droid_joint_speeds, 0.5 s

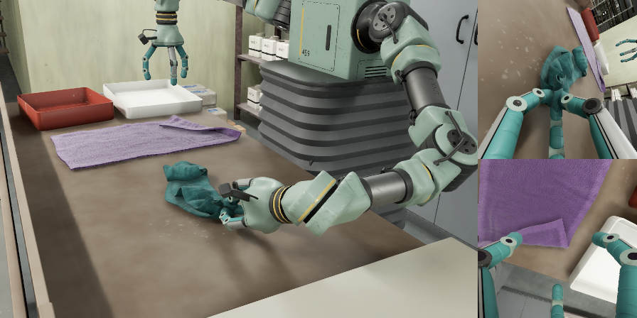R joints 117 59 -113 121 -109 100 -58, 410 -294 155, 1 0 -100, -9 -100 -1, 107, tips 0 -62 147, 53 31 147, -53 31 147. L joints 30 54 -26 73 -85 96 -115, 496 317 37, 16 -90 -41, 7 -40 91, 5, tips 0 6 147, 11 -7 147, -10 -8 146. Torso joints 328. Base. Camera 838 1010 440, -42 -83 -37, -89 45 2

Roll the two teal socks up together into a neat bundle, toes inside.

[0.00, 0.00, 0.00, 0.00, 0.00, 0.00, 0.00, 0.25, 0.000, 0.000, 0.000, 0.000, 0.000, 0.000, 0.000, 0.000, 0.000, -0.25, 0.10, 0.17, 0.11, 0.14, -0.15, 0.06, 1.00, 0.000, 0.000, 0.000, 0.000, 0.000, 0.000, 0.000, 0.000, 0.000, 0.000, 0.000, 0.000, 0.000]
